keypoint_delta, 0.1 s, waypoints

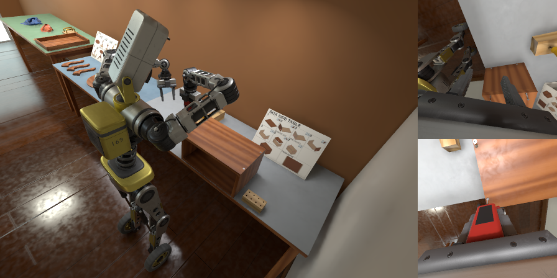R -41 674 989, 1 100 2, 78 0 -63, 42. L -188 739 1188, 13 94 -32, 93 0 36, 60. Base. Camera 1780, 6 66 75, 100 -9 0

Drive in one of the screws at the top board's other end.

R503510501506501494489501504 L502501501498501500498500500 B500500500
